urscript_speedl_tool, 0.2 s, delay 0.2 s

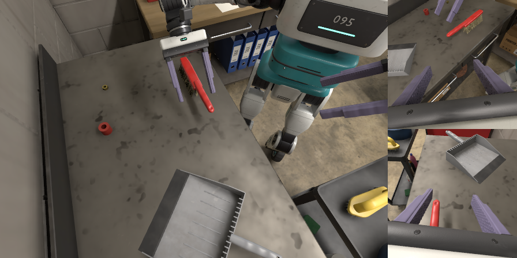R 11 492 384, 26 63 -73, -96 7 -28, 87. L 328 406 309, -72 66 21, 30 2 95, 94. Camera 636, 0 88 47, 100 -1 0

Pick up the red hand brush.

speedl(in_tool([-0.120, -0.060, -0.062, 0.01, -0.09, -0.15]), a=5) # right
rq_move(135) # right
speedl(in_tool([-0.008, -0.166, 0.140, -0.05, 0.04, 0.02]), a=5) # left
rq_move(154) # left
